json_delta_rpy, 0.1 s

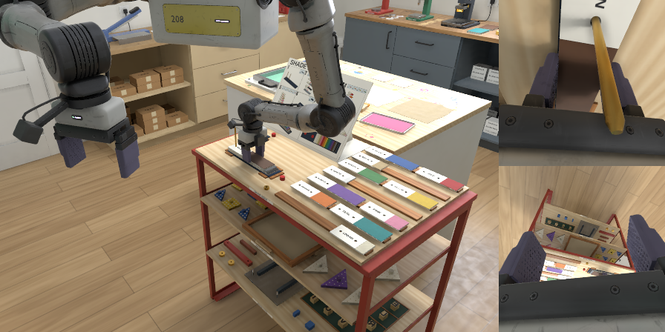R 594 57 438, 0 0 -100, 0 -100 0, 94. L -171 34 40, 0 0 -100, -85 53 0, 49. Base. Camera 1046 479 757, -81 -31 -51, -34 94 -3

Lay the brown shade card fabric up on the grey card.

{"left": {"grip": 0.71}}
